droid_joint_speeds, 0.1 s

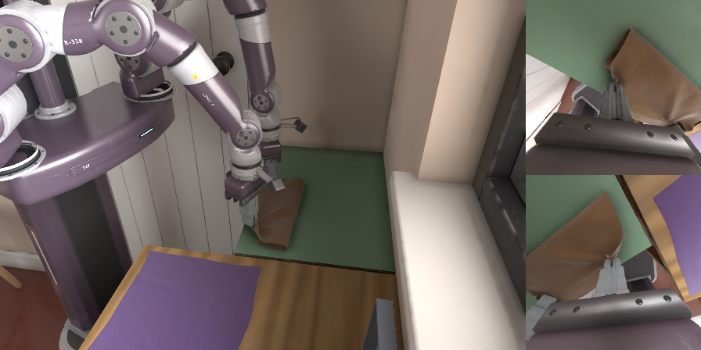R joints -38 43 31 73 0 33 -136, 414 83 798, 0 0 -100, -10 -99 0, 2. L joints 10 29 35 106 0 10 -149, 370 245 796, 0 0 -100, 66 -75 0, 2. Torso joints 679. Base. Camera 803 -486 1371, -44 71 -55, 86 50 -3

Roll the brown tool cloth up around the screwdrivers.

[0.00, 0.05, 0.04, 0.00, -0.01, -0.09, -0.49, 0.96, 0.02, 0.07, 0.08, -0.03, 0.12, -0.16, -0.64, 0.98, 0.001, 0.000, 0.000, 0.00]
